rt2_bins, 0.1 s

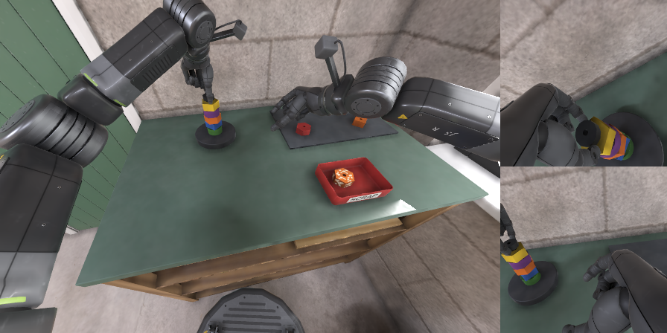R 561 -52 153, 6 70 -71, 100 -8 1, 44, tips 15 6 125, 15 87 125, 6 44 74, -10 40 66, -22 39 60. L 669 152 161, 0 0 -100, -93 -38 0, 21, tips 16 -22 124, 15 -71 126, 6 -44 74, -10 -40 66, -21 -39 60. Base. Head 2 39. Camera 161 2 403, 66 3 -75, 3 -100 -1

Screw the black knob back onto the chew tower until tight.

0 128 128 128 128 128 128 138 128 128 128 128 128 128 128 128 128 128 128 128 128 128 128 128 128 128 128 128 124 241 128 128 127 129 129 127 128 128 128 128 128 128 128 128 128 128 128 128 128 128
